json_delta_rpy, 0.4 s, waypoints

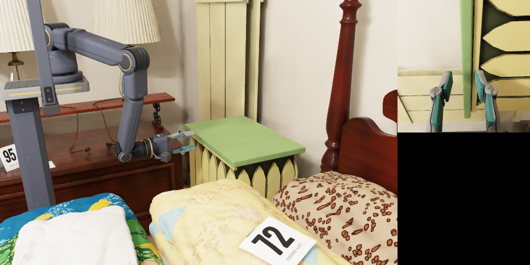R 476 -203 782, 100 0 -1, -1 -2 -100, 39. Camera 55 -1269 1218, 37 87 -33, 92 -40 -2

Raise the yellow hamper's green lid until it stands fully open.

{"arm": {"position": {"x": 1.1, "y": -0.3, "z": -3.5}, "rotation": {"roll": 0.9, "pitch": -0.4, "yaw": -0.7}}}
